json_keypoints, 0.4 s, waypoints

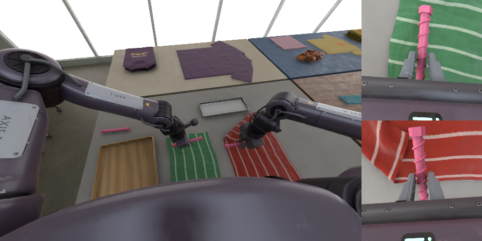R 322 -353 884, 0 0 -100, -100 -1 0, 22. L 378 -78 873, 5 -35 -94, -99 -14 -1, 22. Base. Head -8 56. Camera 125 -13 1459, 55 -8 -83, -14 -99 0
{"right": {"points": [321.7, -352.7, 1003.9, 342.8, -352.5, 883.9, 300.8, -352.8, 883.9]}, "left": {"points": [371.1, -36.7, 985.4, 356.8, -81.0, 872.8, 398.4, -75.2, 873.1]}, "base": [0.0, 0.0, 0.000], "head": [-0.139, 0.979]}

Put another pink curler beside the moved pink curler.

{"right": {"points": [322.0, -352.1, 1004.5, 340.9, -352.0, 884.5, 303.3, -352.2, 884.5]}, "left": {"points": [358.9, -67.3, 954.5, 341.0, -109.1, 841.9, 378.1, -108.8, 842.0]}}
